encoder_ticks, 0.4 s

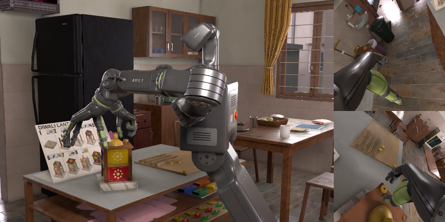R joints 109 27 -122 82 105 -107 170, 481 -251 229, 0 0 -100, -54 -84 0, 36, tips 15 22 125, 24 72 126, 6 72 125, -10 40 65, -22 40 58. L joints 57 119 -46 135 96 -55 26, 314 400 325, 0 0 -100, -100 0 0, 96, tips 15 12 123, 21 -106 124, 4 -106 125, -13 -107 122, -28 -104 102. Torso joints 450. Base. Camera -273 1419 574, 31 -94 -12, -95 -31 1
3293,2355,661,2986,3237,831,3978,36,15,22,125,24,72,126,6,72,125,-10,40,65,-22,40,58,2701,3407,1524,3581,3138,1424,2346,96,15,12,123,21,-106,124,4,-106,125,-13,-107,122,-28,-104,102,450,0,0,2048

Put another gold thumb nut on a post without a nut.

3398,2471,605,3221,3152,877,3885,37,15,21,125,24,73,126,6,73,125,-10,40,66,-21,40,59,2700,3407,1527,3582,3137,1423,2349,96,15,12,123,21,-106,124,4,-106,125,-13,-107,122,-28,-104,102,450,0,0,2048
